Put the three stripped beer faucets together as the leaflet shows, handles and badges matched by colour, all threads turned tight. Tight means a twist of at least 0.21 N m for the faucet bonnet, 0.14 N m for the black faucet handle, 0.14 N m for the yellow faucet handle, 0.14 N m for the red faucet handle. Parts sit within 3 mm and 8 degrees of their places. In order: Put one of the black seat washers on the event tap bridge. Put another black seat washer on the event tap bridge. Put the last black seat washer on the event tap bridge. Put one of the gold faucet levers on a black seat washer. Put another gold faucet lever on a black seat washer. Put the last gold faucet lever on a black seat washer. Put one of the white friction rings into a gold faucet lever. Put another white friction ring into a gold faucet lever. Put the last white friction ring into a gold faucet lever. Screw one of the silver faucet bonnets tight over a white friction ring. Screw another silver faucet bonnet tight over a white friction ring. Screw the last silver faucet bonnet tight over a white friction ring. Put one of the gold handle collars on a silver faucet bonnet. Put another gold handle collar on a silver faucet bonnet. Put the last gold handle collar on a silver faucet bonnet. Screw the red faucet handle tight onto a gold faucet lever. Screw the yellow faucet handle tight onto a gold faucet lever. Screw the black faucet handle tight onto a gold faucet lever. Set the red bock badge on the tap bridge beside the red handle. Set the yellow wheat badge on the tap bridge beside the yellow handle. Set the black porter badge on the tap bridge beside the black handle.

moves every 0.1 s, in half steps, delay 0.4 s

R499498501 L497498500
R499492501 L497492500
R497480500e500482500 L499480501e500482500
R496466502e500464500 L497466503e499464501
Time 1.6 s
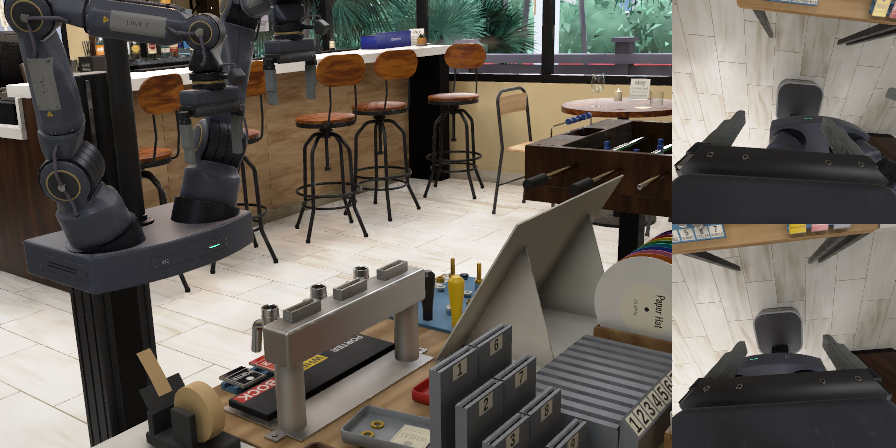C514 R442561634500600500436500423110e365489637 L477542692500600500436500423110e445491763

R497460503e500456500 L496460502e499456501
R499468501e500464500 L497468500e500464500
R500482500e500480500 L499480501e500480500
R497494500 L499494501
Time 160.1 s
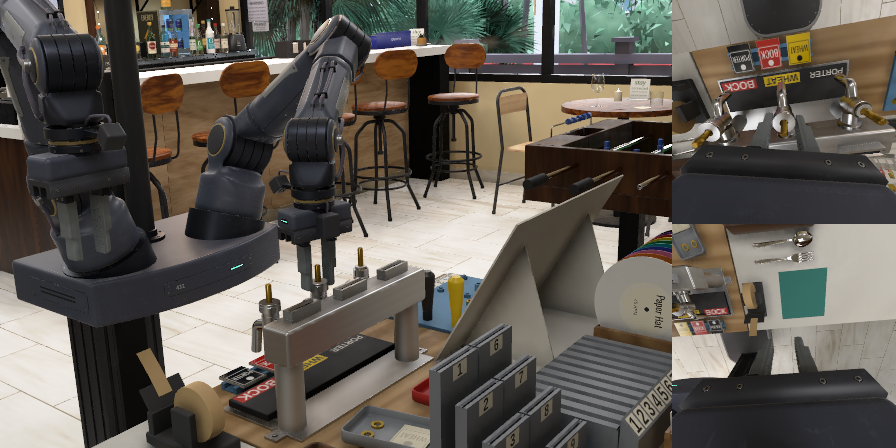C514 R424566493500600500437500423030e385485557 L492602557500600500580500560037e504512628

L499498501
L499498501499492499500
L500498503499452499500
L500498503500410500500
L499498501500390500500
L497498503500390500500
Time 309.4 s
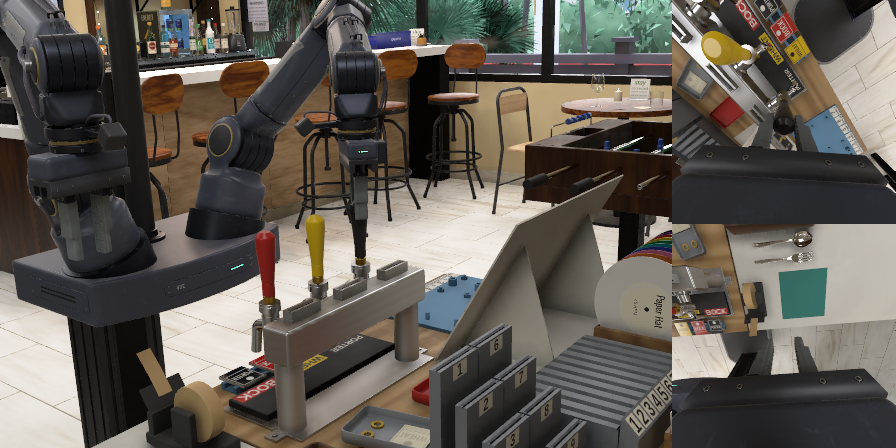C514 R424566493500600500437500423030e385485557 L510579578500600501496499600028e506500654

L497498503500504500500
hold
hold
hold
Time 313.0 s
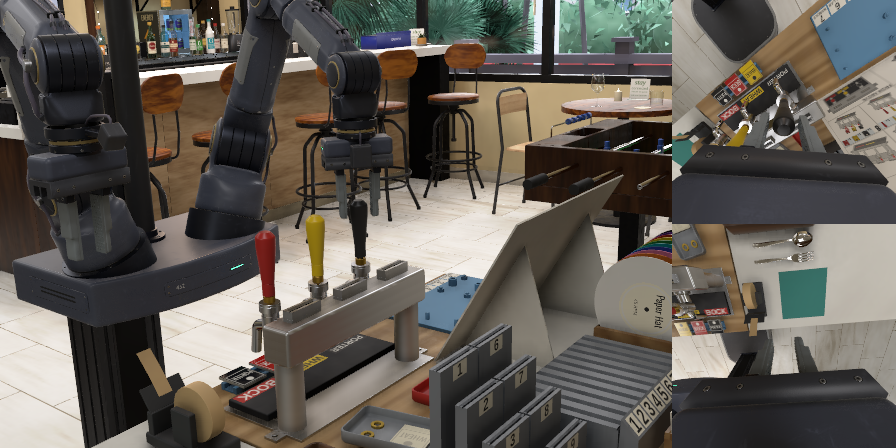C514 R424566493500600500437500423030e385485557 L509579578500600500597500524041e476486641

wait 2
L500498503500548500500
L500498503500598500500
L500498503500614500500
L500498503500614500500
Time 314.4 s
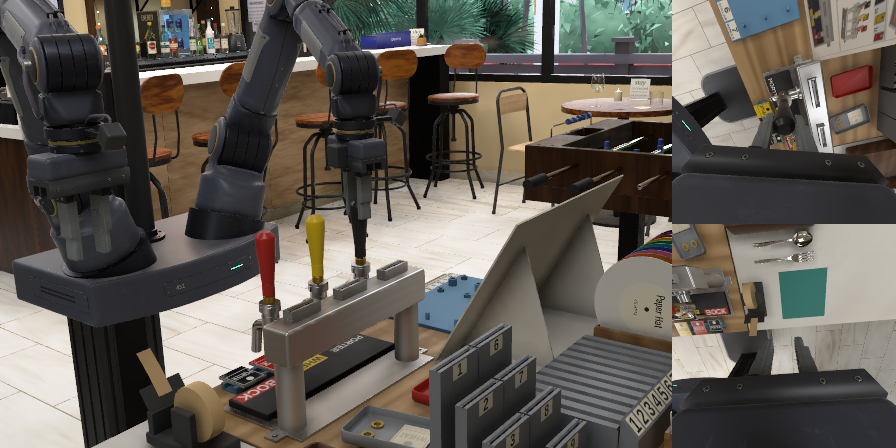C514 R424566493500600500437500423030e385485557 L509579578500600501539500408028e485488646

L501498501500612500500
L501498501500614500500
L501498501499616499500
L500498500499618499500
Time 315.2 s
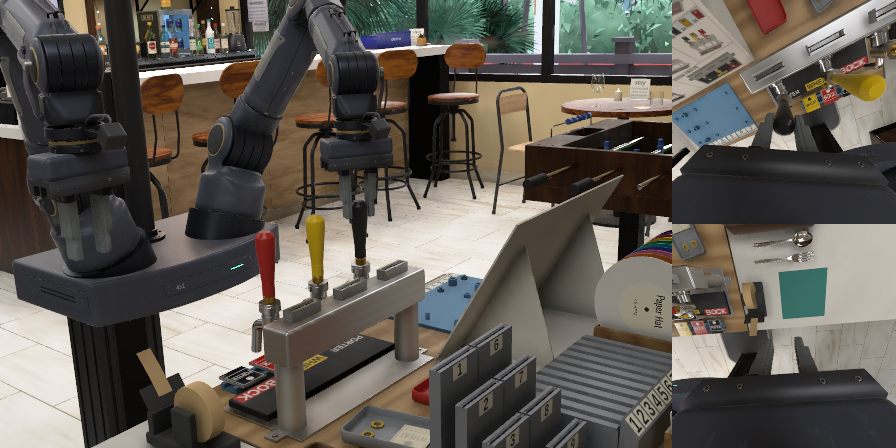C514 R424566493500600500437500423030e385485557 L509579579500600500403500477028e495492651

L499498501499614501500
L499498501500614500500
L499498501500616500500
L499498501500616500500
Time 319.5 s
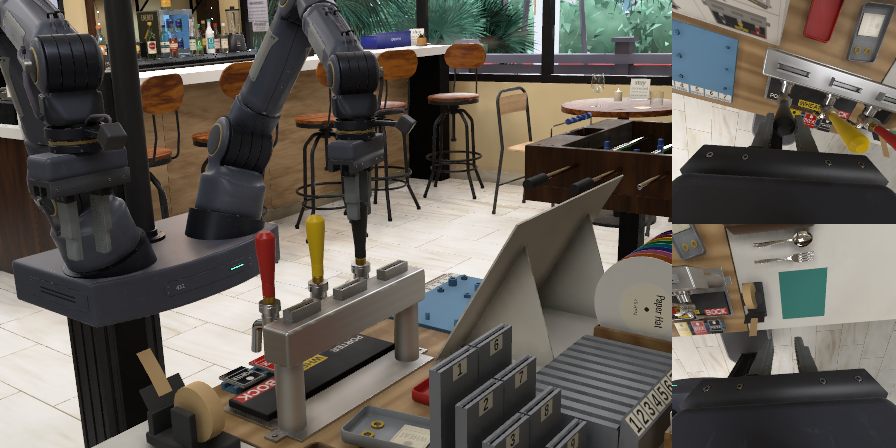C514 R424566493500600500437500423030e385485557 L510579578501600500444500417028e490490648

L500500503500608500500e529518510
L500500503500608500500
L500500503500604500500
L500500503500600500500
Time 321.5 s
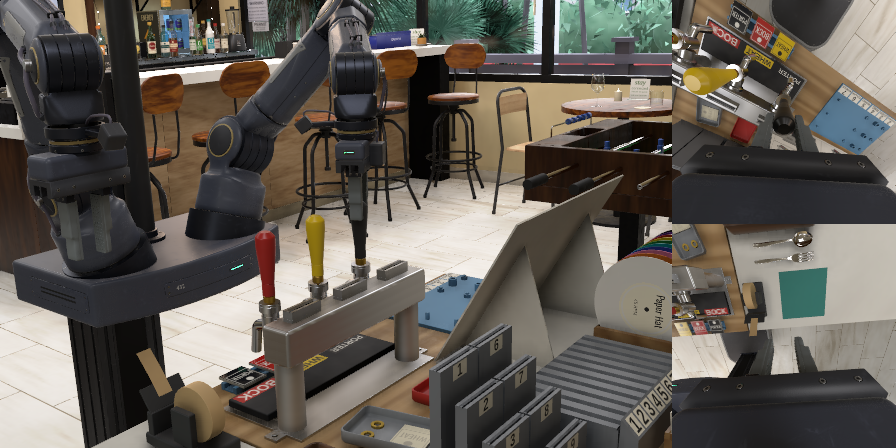C514 R424566493500600500437500423030e385485557 L510579578500600501524500597028e507501654

hold
hold
hold
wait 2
L500482503
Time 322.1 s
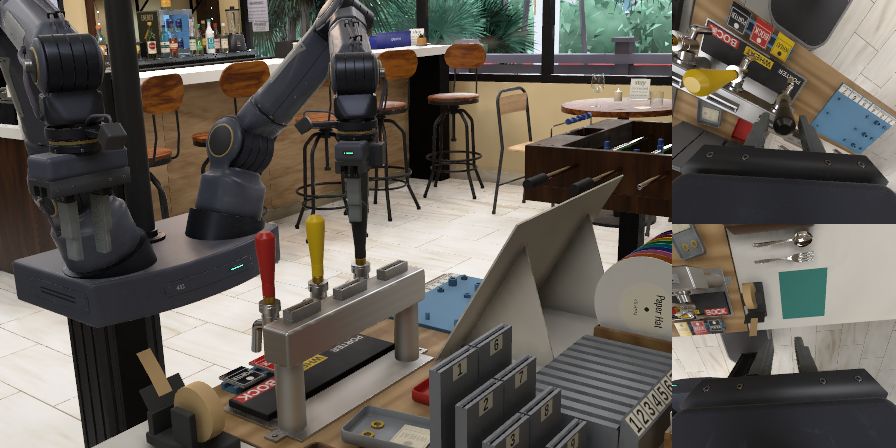C514 R424566493500600500437500423030e385485557 L510579578500600501525499597041e507501654

L497462503500496500500
L486448501497480500500
L473450497500460500517
L451482495500438500500e480484490
L433518491500418500500
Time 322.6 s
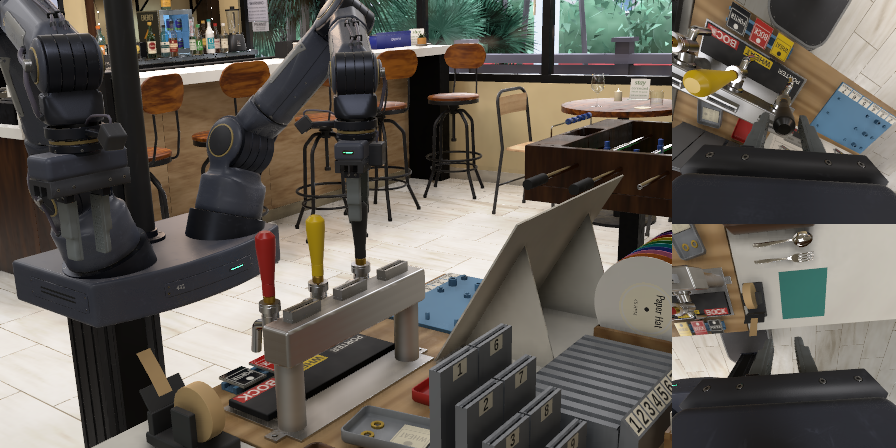C514 R424566493500600500437500423030e385485557 L510578578500600501526499597041e507501654

L426548490500406500500
L426564490500398500500
L432572493500396500500
L434578493499396501500
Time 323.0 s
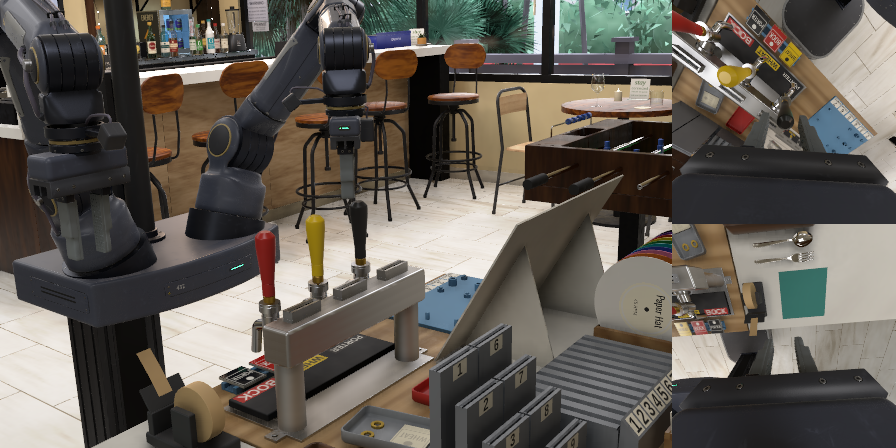C514 R424566493500600500437500423030e385485557 L502571577500600500489500599045e501496653

L437582493499394501500
L444582494500394500500
L447586493500394500500
L451588495499394501500
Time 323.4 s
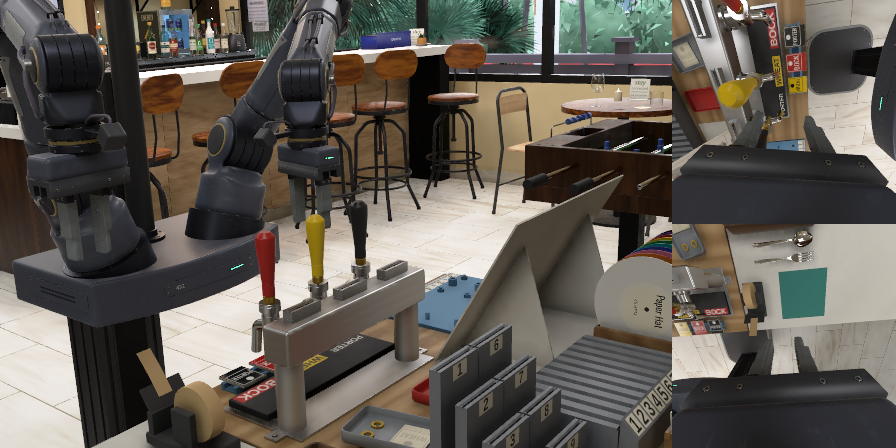C514 R424566493500600500437500423030e385485557 L488583575500600500430500571058e496494647

L457590497499396501500
L464590498500400500500
L474590499499414499500
L487580499499438499500
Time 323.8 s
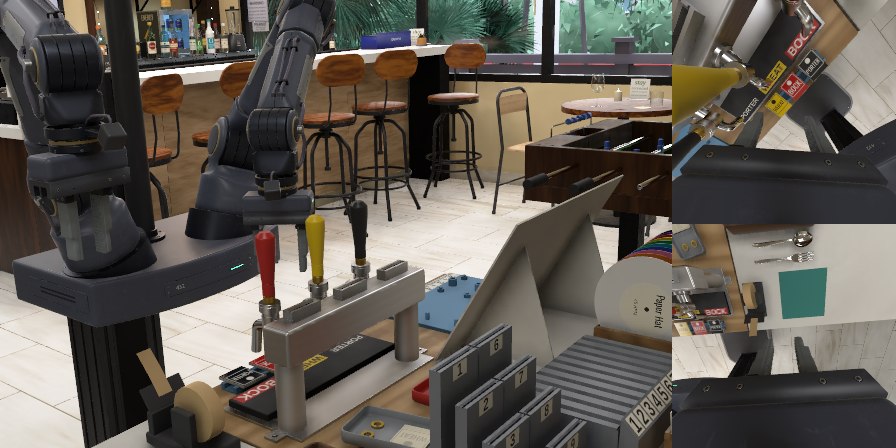C514 R424566493500600500437500423030e385485557 L475602572500600500400500499058e488496633

L495556503500468500500
L497536503499488501500e501524477
L499514501e508512491
L500504503e504504498
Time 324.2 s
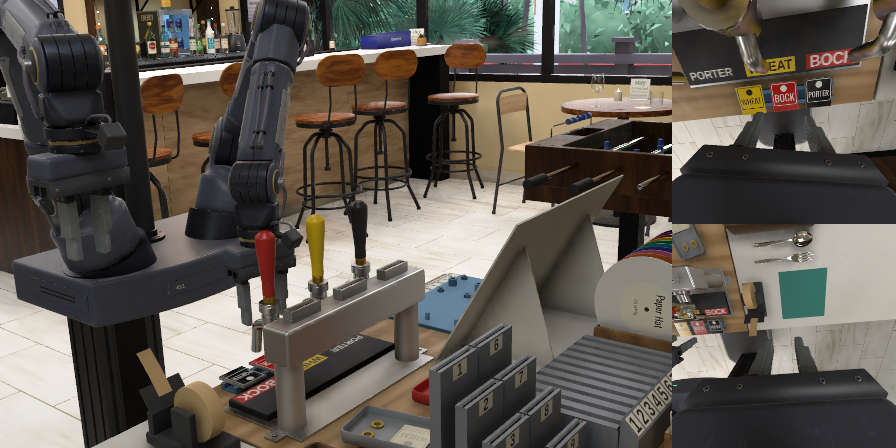C514 R424566493500600500437500423030e385485557 L468622571500600500426500432058e477501617

Le500502500
hold
hold
L498498506
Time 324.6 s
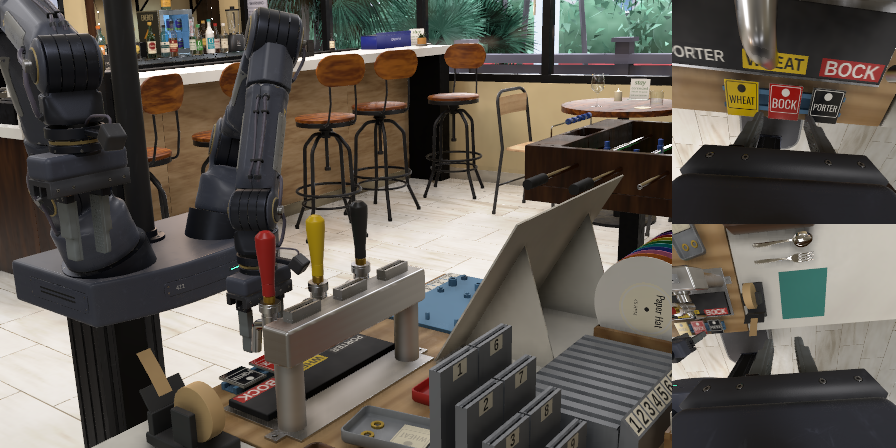C514 R424566493500600500437500423030e385485557 L467631571500600500437500422058e476506612

L496500507
L498510506
L499522504
L497528503
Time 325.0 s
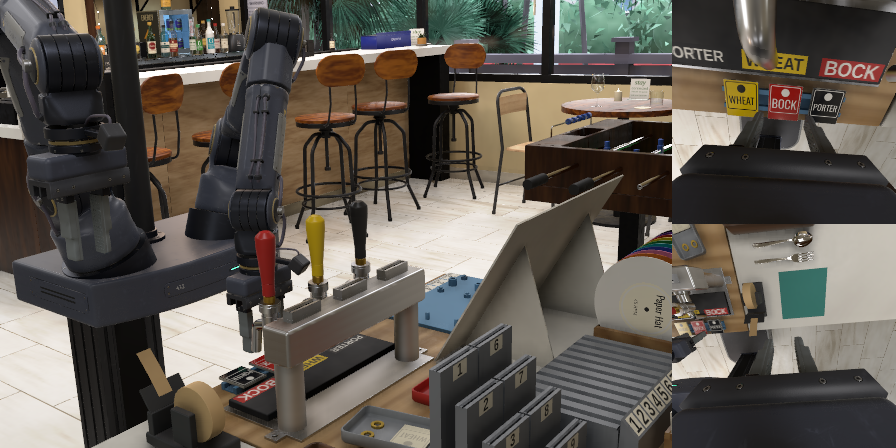C514 R424566493500600500437500423030e385485557 L467632571500600500437500422058e476506612

L499528501
L500520503
L500510503
hold
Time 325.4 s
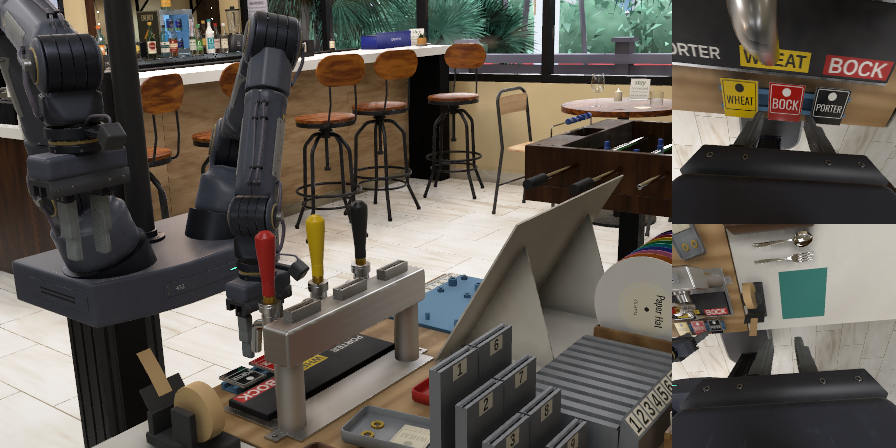C514 R424566493500600500437500423030e385485557 L466635572500600500437500422058e475507610

L500500503
L500498503500502500460
L500498503500502500460
L499498501500500500460
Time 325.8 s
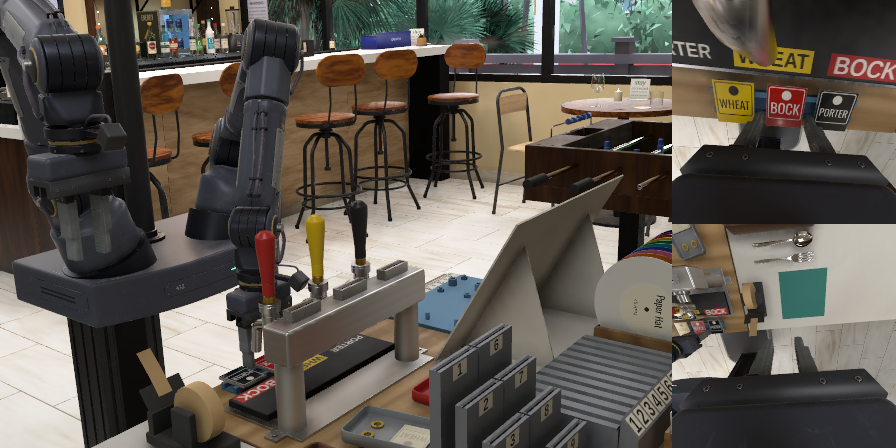C514 R424566493500600500437500423030e385485557 L466639572500600500437500422058e475511607

hold
L500500503500500500460
L500500503500500500490
L500500503500500500490
L500500503500500500490
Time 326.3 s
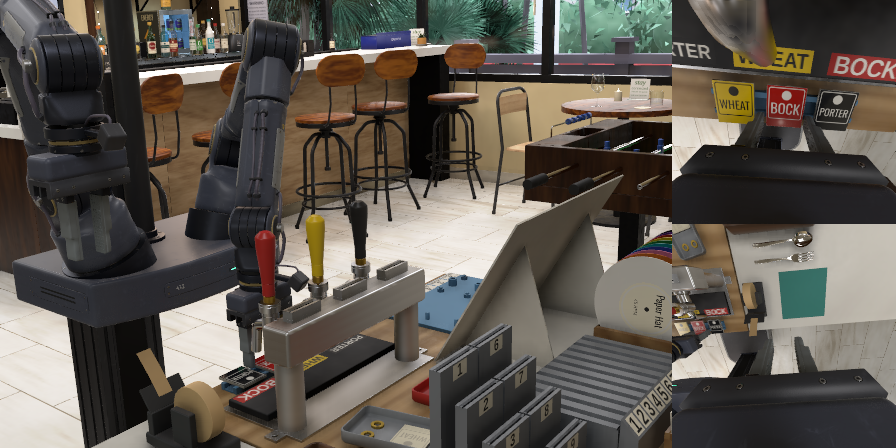C514 R424566493500600500437500423030e385485557 L466639572500600500437500423051e475511607

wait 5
R512494516503500497500 L500480503499500499500
R531490535505500494500 L500456503497506497500
R555482562512500489500 L499418499488530489500
R579476586520498483500 L498388496479556481500
R590468598524498479500 L498370493470570479500e489414603
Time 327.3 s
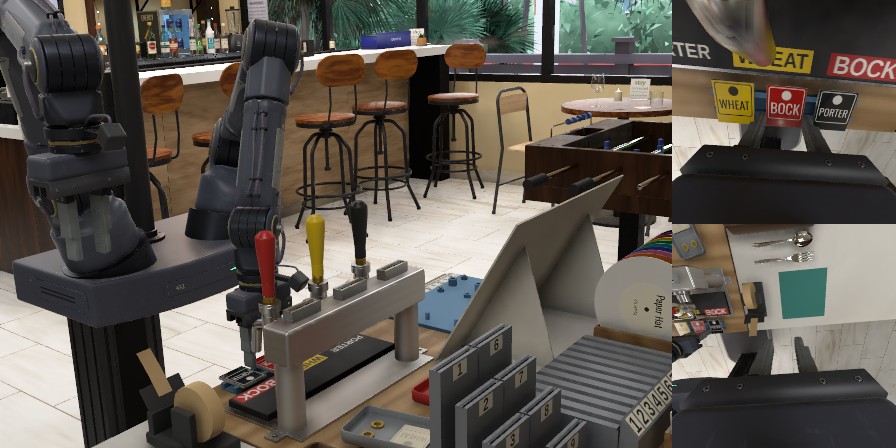C514 R425566493500600500437500423030e385485557 L466639572500600500437500423050e475511607

R593462601526500477500 L499366492468574482500
R598462603528500477500 L508362491465576488500
R595466600528500477500 L519370493464572492500
R582474586524500479500 L532394497467562498500
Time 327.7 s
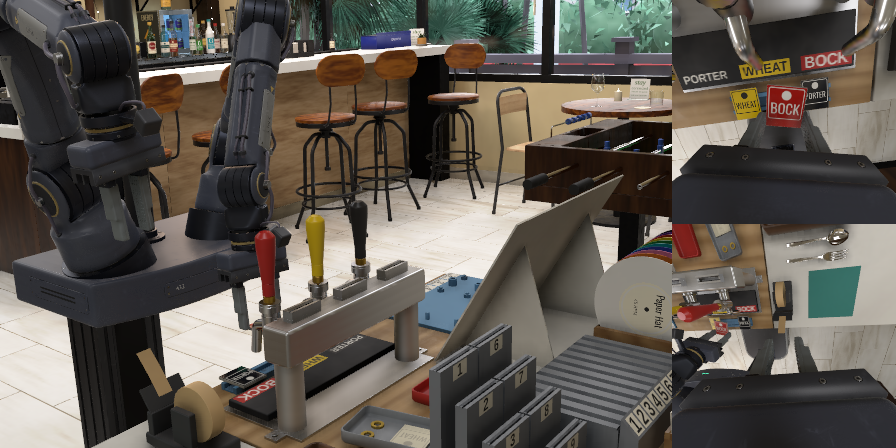C514 R438562507510599512438515423030e384484559 L466619571508599487417499444050e471498619

R567482572520500483500 L538416499475552502500
R562484566519500485500 L541426499476548503500e566518588
R558486562518500486500 L544436502476546506500e556524573
R555486562516500485500 L550442501478546507500e553530560
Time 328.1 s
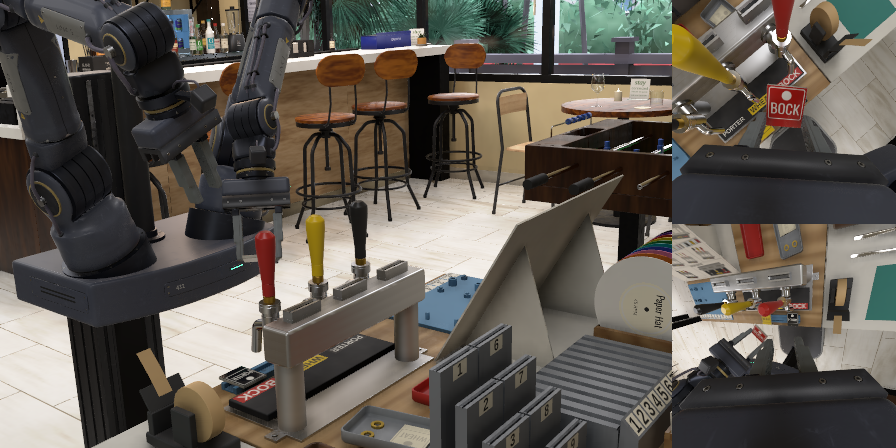C514 R460554531527591532443542429030e385483560 L470588569499590456400499502050e483485654

R555488562516500485500 L553448504479544508500e558540546
R559488563516500485500 L558446503479544511500e560544537
R562486566518500486500 L566448507482542511500
R556486560516500488500 L563458507486532509500
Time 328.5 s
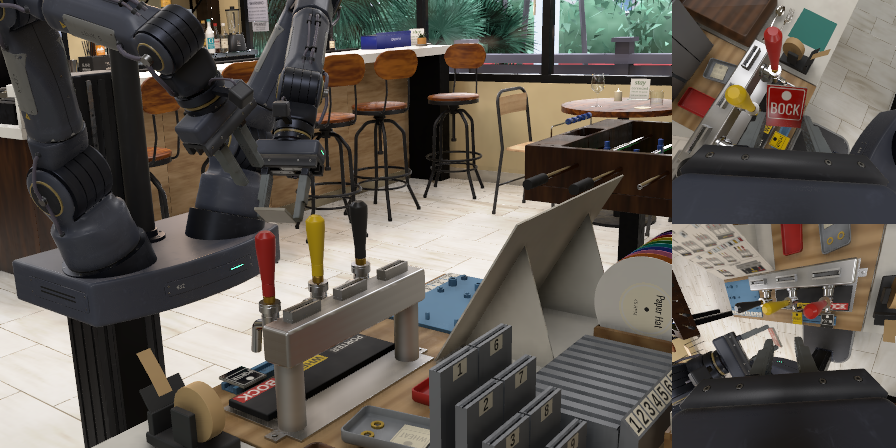C514 R472552543535583543447555435030e387483559 L479575569481582446405499532050e493488668

R538492542509500492500 L547472504493516505500
R517496523504500496500 L524486503
R504496511 L507494501
hold
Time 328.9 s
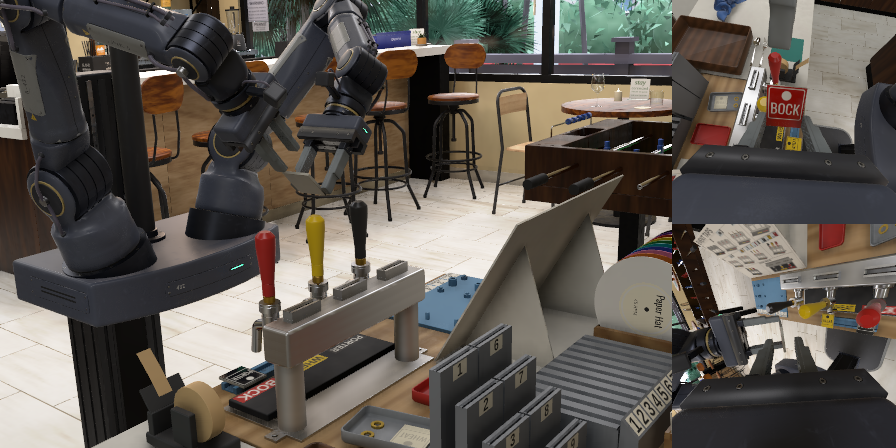C514 R485549557543573553454568443030e391484559 L492564570458572445420500560050e504497677

hold
hold
hold
hold
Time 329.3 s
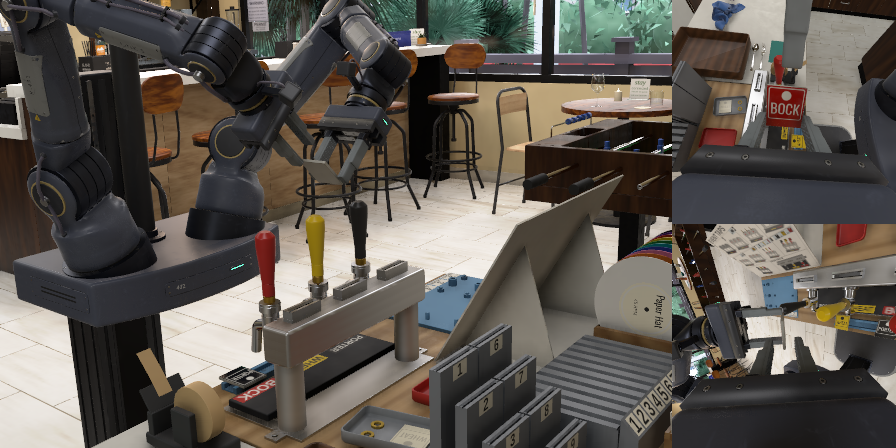C514 R489548561545570555456571445030e394484558 L497561571455571445422500563050e508500678

L496500499
hold
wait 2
R505512510
R513524519
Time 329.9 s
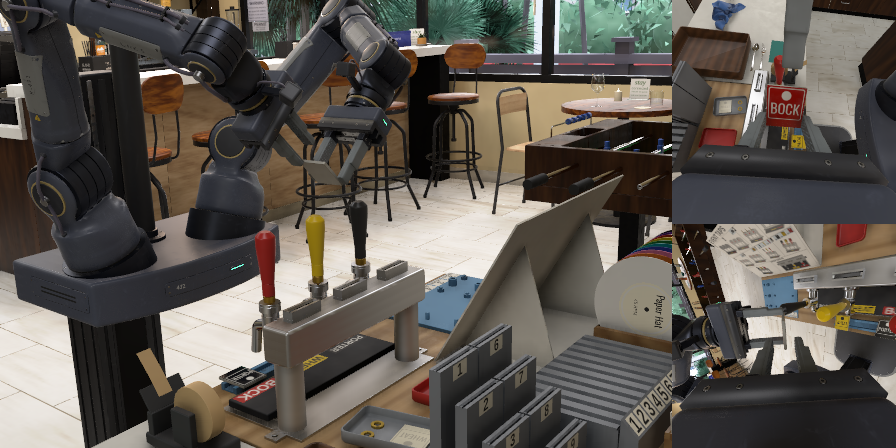C514 R489548561545570555456571445030e394484558 L497561570455571445422500563050e508500677

R517528523
R516526522
R510518516
R505508510
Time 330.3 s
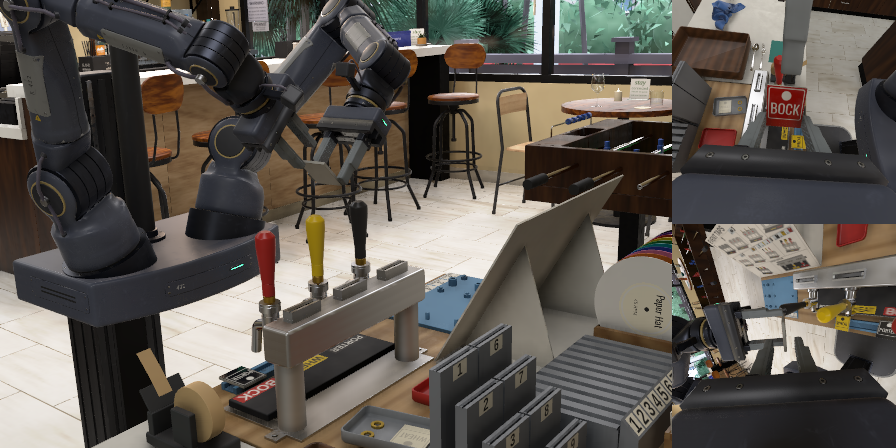C514 R490551562545570555456571445030e394485558 L497561571455571445422500563050e508500677

hold
R499500501
R497500500501500499470
hold
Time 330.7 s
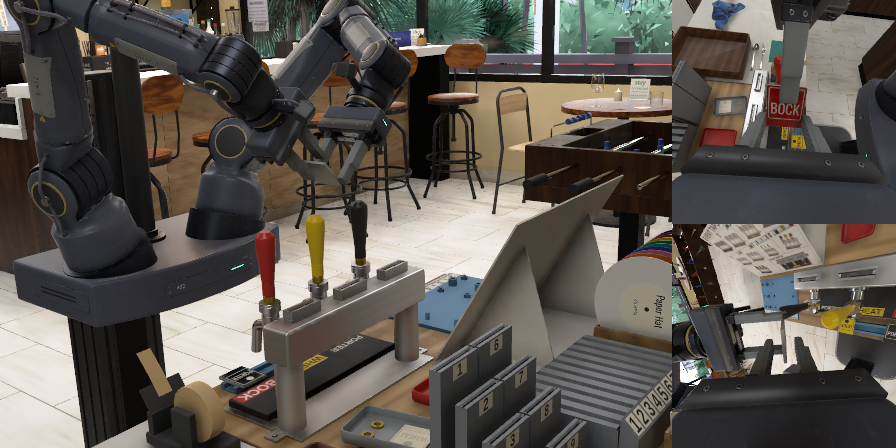C514 R493555566545570555456571445030e398485557 L497561571455571445422500563050e508500677

hold
hold
R499498501
hold
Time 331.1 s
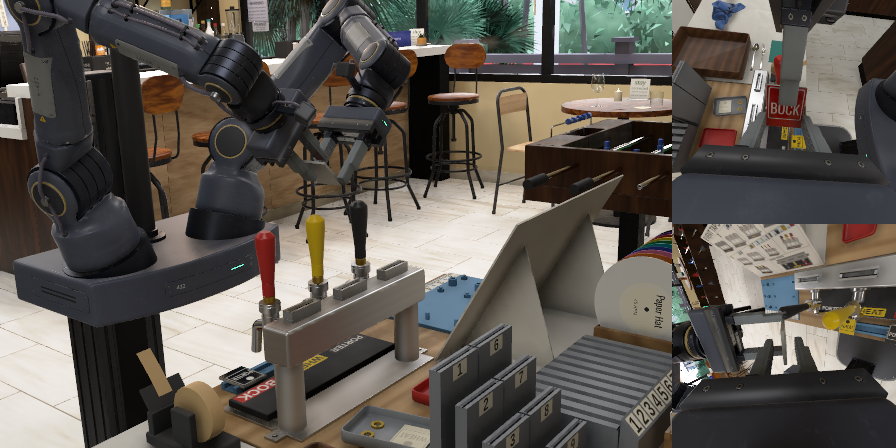C514 R494556566545570556456572446030e398485557 L497561571455571445422500563050e508500677

hold
hold
hold
hold
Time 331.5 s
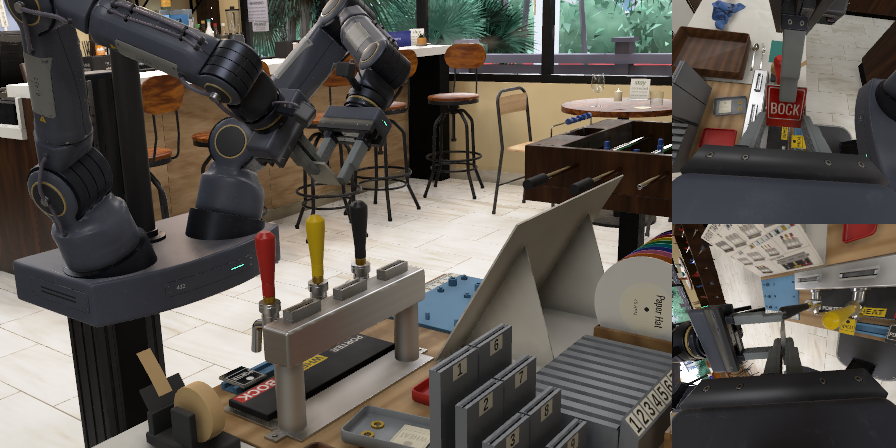C514 R494556566545570556456572446004e398485557 L497561571455571445422500563050e508500677

L497498503500500500510
L497498503500500500509
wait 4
L503492505
L511480515
R501498493496496502500 L520476531503490497500
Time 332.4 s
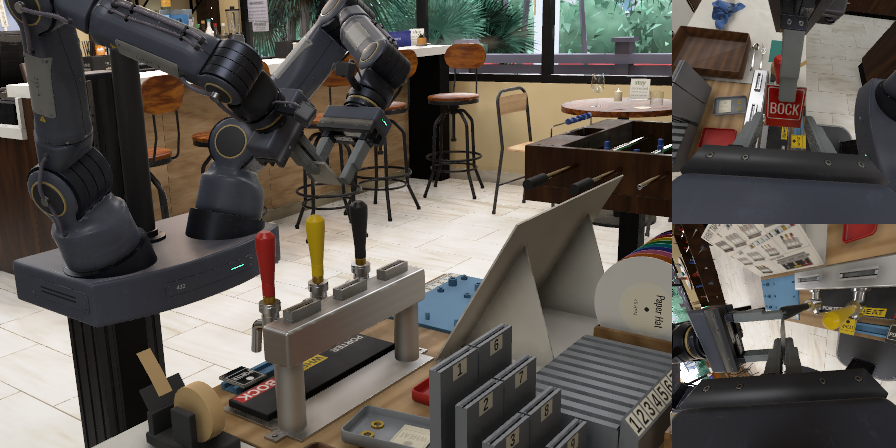C514 R494556566545570556456572446004e398485557 L497561571455571446422500563059e508500677

R507494480493486505500e532508497 L530484553509472492500
R504498456485464508500 L534512573523448489500
R493510427468430515500 L534548591537424485500
R480526408458414514500 L530572593543412487500
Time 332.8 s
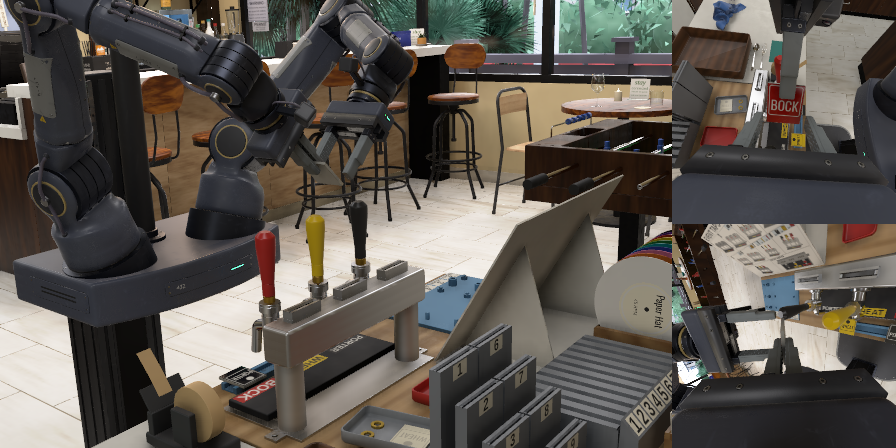C514 R494556566545570556456571445004e398485557 L499559573456571445422500562059e507500679

R476536407455410508500 L524582588545412494500e440470492
R475544411453410501500 L515588583544412502500e477484469
R473554415453408493500 L509594577545410510500e509494447
R475564419452404485500 L504602571544408517500e537506428
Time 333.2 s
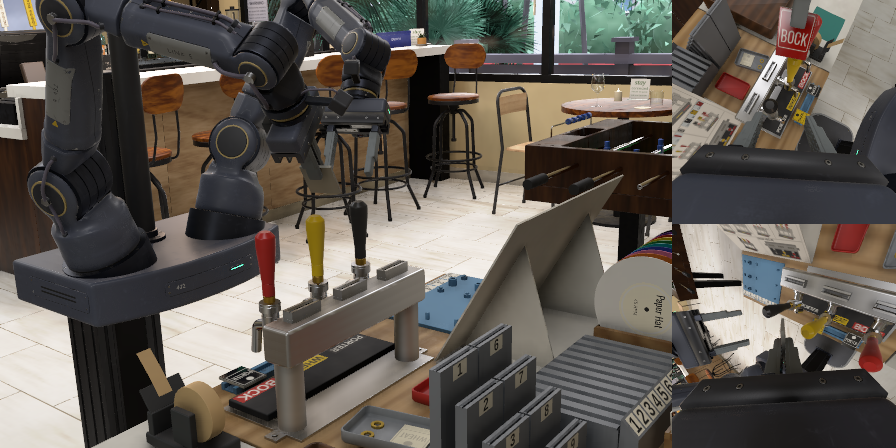C514 R494557554518582554477557421004e410490554 L506565590488585449402499521059e488488687

R485572436458410479500 L499596550538418520500
R490568457466424478500 L496580531528436520500
R494550479479452484500 L497554516515464510500
R497530495492478491500 L496530507506484505500
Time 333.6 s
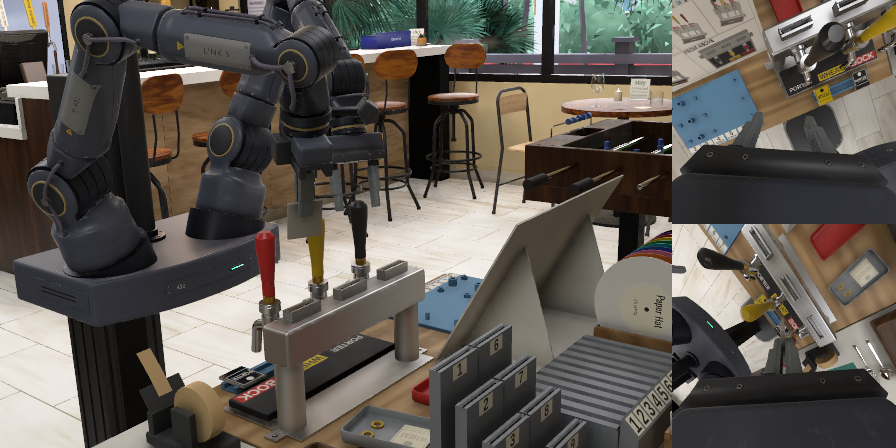C514 R489568534491597524538526411004e423497551 L510585607508598480411498454059e481484682

L496512504
R499502501499498499500
hold
hold
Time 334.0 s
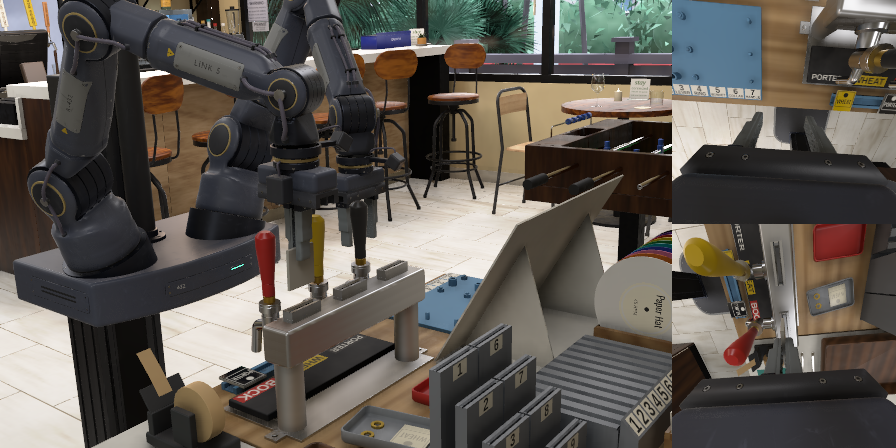C514 R487581526498600501577502436004e419496550 L510601613501600500436500423059e491487668

R496498499
R496500496
R496508499
R497516500
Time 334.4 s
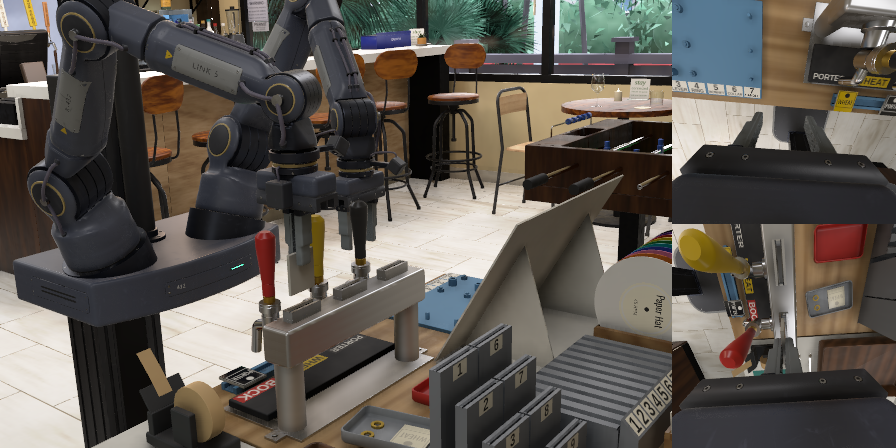C514 R487582526499600501578501437004e418495550 L509602614500600500437500422059e492488667

R497522500
R499524501
R499522501
R497518500
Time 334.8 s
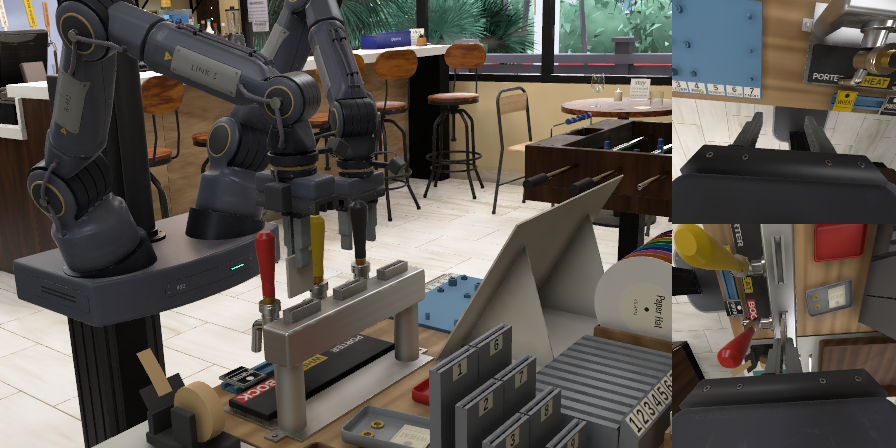C514 R487583525499600501578501437004e418496550 L509601614500600500437500423059e492488667

R496512502
R499506501
R499504501500500500500
hold
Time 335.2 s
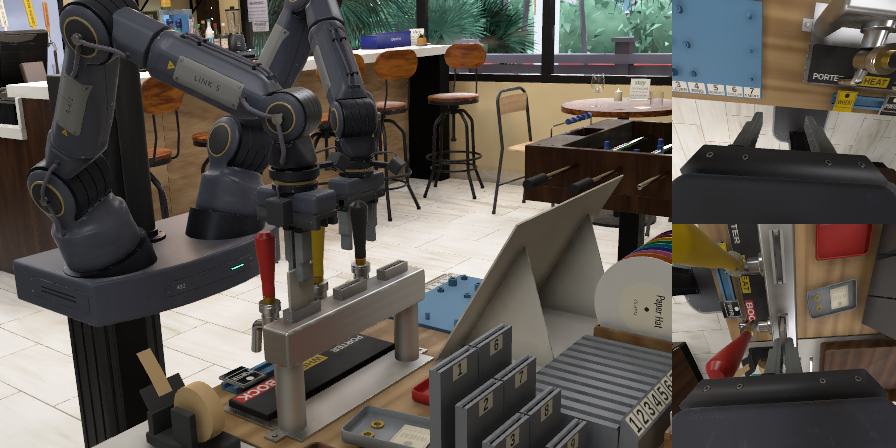C514 R487588525499600501578501437004e420497549 L509601614500600500437500423059e492488667

hold
R499498501500500500526
hold
hold
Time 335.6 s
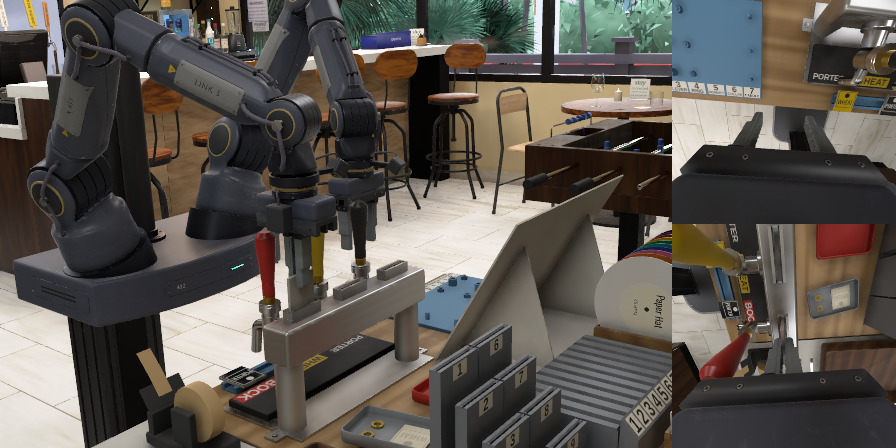C514 R487590525500600501578501437004e420498548 L509601614500600500437500423059e492488667

hold
hold
hold
hold
hold
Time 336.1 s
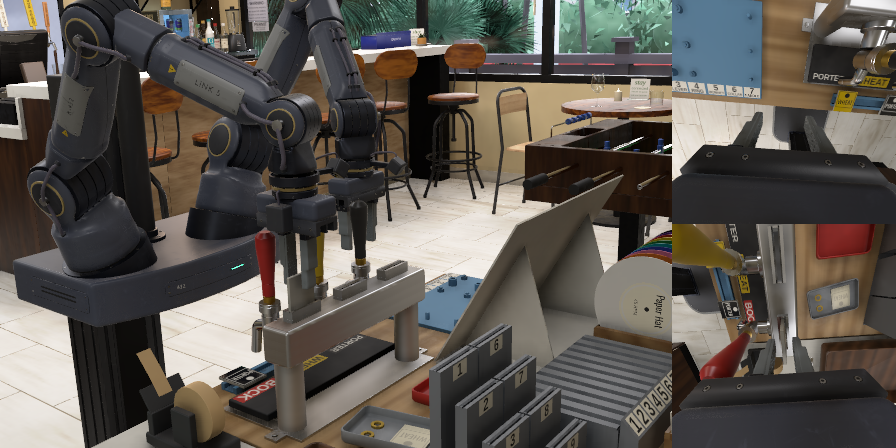C514 R487590525500600501578501437030e420498548 L509601614500600500437500423059e492488667

R499478501 L496486496
R494456500500506500500 L487478488500500500497
R475430492500536500500 L461492468
R452414479500570500500 L439518449
R427416465499594499500 L422546434
R411434456500606500500 L416566429
